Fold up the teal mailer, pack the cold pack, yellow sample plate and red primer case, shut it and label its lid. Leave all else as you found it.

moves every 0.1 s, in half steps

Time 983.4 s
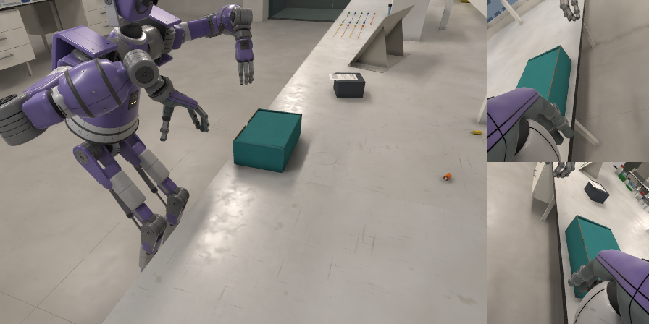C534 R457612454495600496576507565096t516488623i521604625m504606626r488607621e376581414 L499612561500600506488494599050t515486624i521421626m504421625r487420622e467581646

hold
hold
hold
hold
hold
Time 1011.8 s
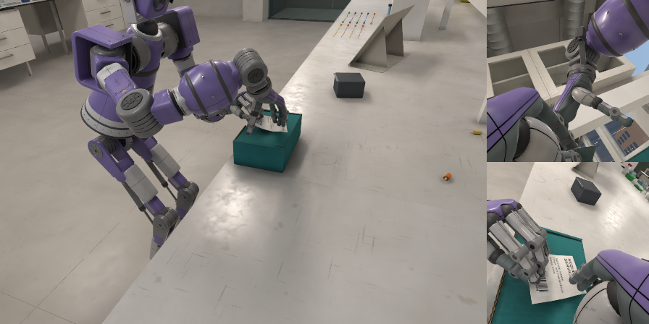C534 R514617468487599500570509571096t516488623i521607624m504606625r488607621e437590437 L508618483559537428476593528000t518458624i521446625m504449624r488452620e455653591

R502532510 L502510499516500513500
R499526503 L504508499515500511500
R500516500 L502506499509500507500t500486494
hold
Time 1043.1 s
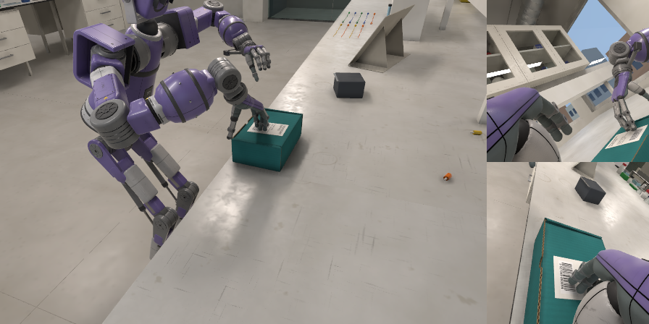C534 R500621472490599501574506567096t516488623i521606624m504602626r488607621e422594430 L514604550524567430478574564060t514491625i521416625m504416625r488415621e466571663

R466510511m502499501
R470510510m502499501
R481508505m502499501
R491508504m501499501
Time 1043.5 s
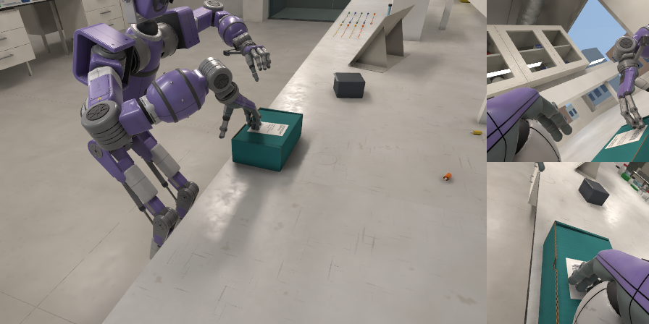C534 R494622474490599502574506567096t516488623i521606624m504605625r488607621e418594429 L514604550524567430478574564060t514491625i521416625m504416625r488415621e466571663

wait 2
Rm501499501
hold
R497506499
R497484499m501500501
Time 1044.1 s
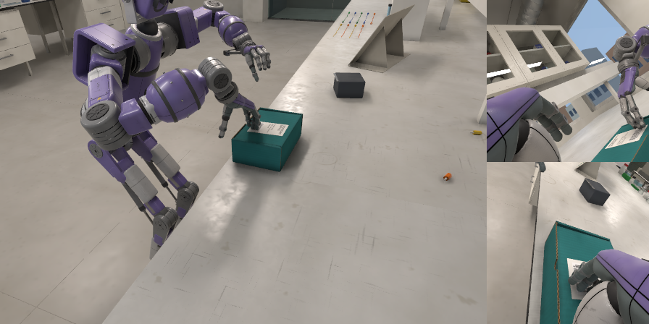C534 R494621474489599502574507567096t516488623i521606624m504606626r488607621e418594429 L514604550524567430478574564060t514491625i521416625m504416625r488415621e466571663

R495458498
R480442482m500501500
R459448460m499501499
R443460443
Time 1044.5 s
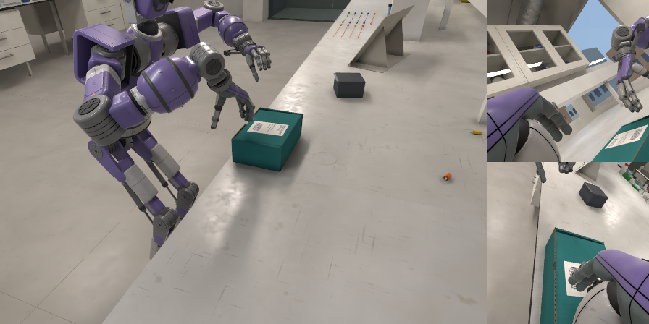C534 R488611469488599501573508567096t516488623i521606624m504606626r488607621e415589428 L514604550524567430478574564060t514491625i521416625m504416625r488415621e466571663

R433470434
R429476429e415472486
R429476429
R426474428
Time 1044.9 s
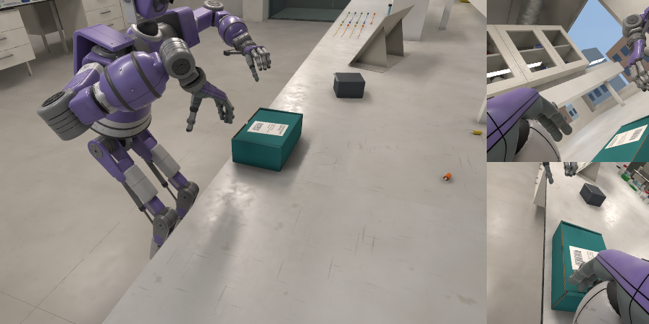C534 R473605453488599501573508567096t516488623i521606624m504606625r488607621e398584425 L514604550524567430478574564060t514491625i521416625m504416625r488415621e466571663

R430476433
R457486457
R484494482
hold
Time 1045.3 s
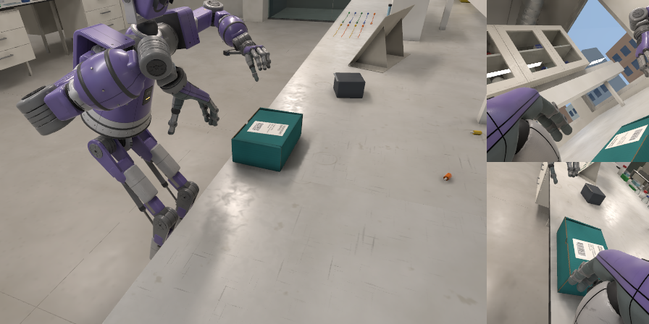C534 R465602446488599501573508567096t516488623i521606624m504606625r488607621e387581425 L514604550524567430478574564060t514491625i521416625m504416625r488415621e466571663

hold
hold
hold
hold
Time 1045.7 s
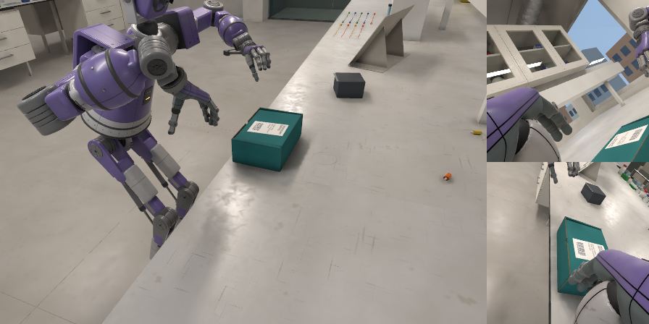C534 R465602446488599501573509567096t516488623i521606624m504606625r488607621e388581425 L514604550524567430478574564060t514491625i521416625m504416625r488415621e466571663

hold
hold
hold
hold
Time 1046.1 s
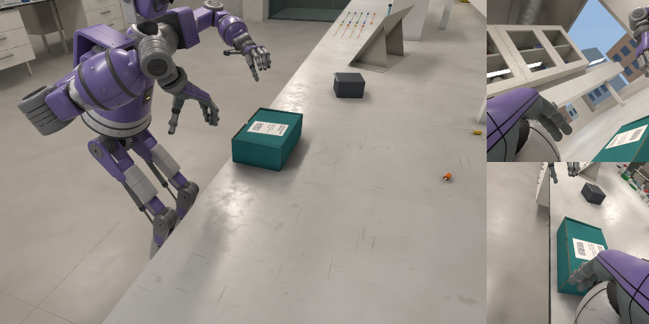C534 R465602446488599501573509567096t516488623i521606624m504606625r488607621e388581425 L514604550524567430478574564060t514491625i521416625m504416625r488415621e466571663

hold
hold
hold
hold
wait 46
done
